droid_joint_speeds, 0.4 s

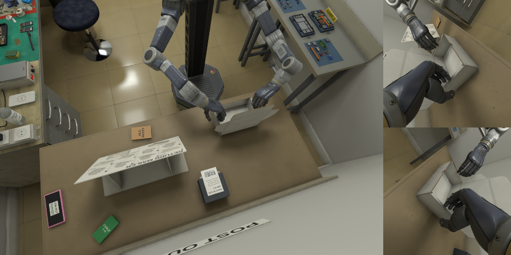R joints 33 72 -61 58 90 -71 -83, 656 -164 86, 43 1 -90, 1 100 1, 32, tips 15 23 124, 21 70 125, 4 71 125, -13 71 121, -27 73 109. L joints 20 65 -42 59 70 -77 -78, 657 95 89, 43 -2 -90, 1 100 -2, 30, tips 16 -24 125, 21 -68 126, 4 -69 126, -13 -70 121, -27 -72 109. Torso joints 528. Base. Camera 986 -416 983, -33 13 -94, 29 96 3

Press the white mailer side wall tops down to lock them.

[0.10, 0.32, 0.05, 0.19, 0.16, -0.22, 0.27, 0.02, 0.000, -0.063, 0.000, -0.003, 0.063, -0.001, 0.000, 0.066, 0.001, 0.001, 0.060, -0.002, 0.000, 0.056, -0.012, 0.05, 0.28, 0.09, 0.20, 0.09, -0.31, 0.28, 0.68, 0.000, 0.000, 0.000, -0.002, 0.003, 0.000, 0.000, 0.000, 0.000, 0.000, 0.000, 0.000, 0.000, 0.000, 0.000, 0.003, 0.000, 0.000, 0.000]
